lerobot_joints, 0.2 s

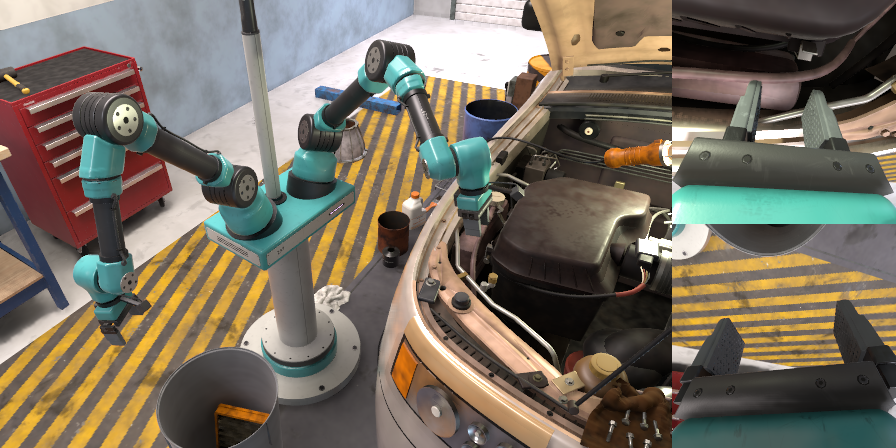R joints 75 17 127 0 19 -107, 73 -660 823, 7 6 -100, 51 -86 -1, 94. L joints -27 47 80 -30 56 48, 721 1 1036, 21 2 -98, 9 -100 0, 44. Camera 1102 -977 1802, -53 61 -60, 78 63 -4
{"right_j1.pos": 75.4, "right_j2.pos": 17.1, "right_j3.pos": 126.8, "right_j4.pos": -0.3, "right_j5.pos": 18.8, "right_j6.pos": -106.6, "right_grip.pos": 100, "left_j1.pos": -27.2, "left_j2.pos": 47.3, "left_j3.pos": 79.6, "left_j4.pos": -29.9, "left_j5.pos": 55.7, "left_j6.pos": 48.0, "left_grip.pos": 47}

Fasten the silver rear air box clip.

{"right_j1.pos": 75.3, "right_j2.pos": 17.0, "right_j3.pos": 127.3, "right_j4.pos": -1.3, "right_j5.pos": 18.0, "right_j6.pos": -105.6, "right_grip.pos": 100, "left_j1.pos": -24.5, "left_j2.pos": 43.4, "left_j3.pos": 85.0, "left_j4.pos": -29.7, "left_j5.pos": 54.1, "left_j6.pos": 46.0, "left_grip.pos": 47}
